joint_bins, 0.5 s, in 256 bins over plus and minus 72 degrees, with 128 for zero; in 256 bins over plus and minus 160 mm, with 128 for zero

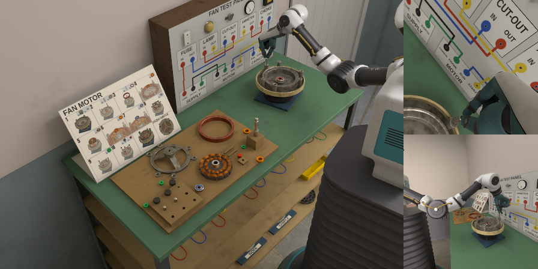R joints 51 23 73 28 -87 -15, 636 -385 170, 0 0 -100, 98 17 0, 0, tips 15 40 124, 17 52 126, 6 43 69, -10 40 62, -21 40 56. Torso joints 344. Base. Camera -81 983 1098, 46 -58 -67, -80 -60 -4

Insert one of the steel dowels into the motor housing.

125 128 129 129 129 128 0 129 139 123 130 118 123 128 129 127 128 128 127 128 128 127 128 128 128 128
